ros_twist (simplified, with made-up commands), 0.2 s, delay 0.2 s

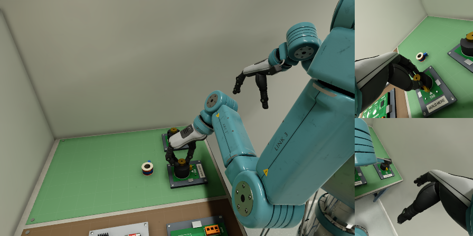R 346 26 1081, 0 0 -100, 100 0 0, 96, tips 15 -12 123, 21 106 124, 4 106 125. L 372 272 922, 0 0 -100, -37 -93 0, 20, tips 15 -28 125, 23 -64 125, 6 -63 126. Base. Camera -52 565 1434, 69 -45 -56, -56 -83 -1

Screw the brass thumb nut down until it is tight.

right_twist: {linear: {x: 0.000, y: 0.000, z: 0.000}, angular: {x: 0.00, y: 0.00, z: 0.00}}
right_gripper: {position: 0.096}
right_thumb: {thumb_x: 0.000, thumb_y: 0.000, thumb_z: 0.000}
right_index: {index_x: 0.000, index_y: 0.000, index_z: 0.000}
right_middle: {middle_x: 0.000, middle_y: 0.000, middle_z: 0.000}
left_twist: {linear: {x: 0.002, y: 0.001, z: -0.002}, angular: {x: 0.01, y: 0.04, z: -1.89}}
left_gripper: {position: 0.004}
left_thumb: {thumb_x: -0.002, thumb_y: -0.026, thumb_z: -0.002}
left_index: {index_x: 0.001, index_y: -0.008, index_z: 0.001}
left_middle: {middle_x: 0.000, middle_y: -0.008, middle_z: -0.002}
cmd_vel: {linear: {x: 0.000, y: 0.000}, angular: {z: 0.00}}
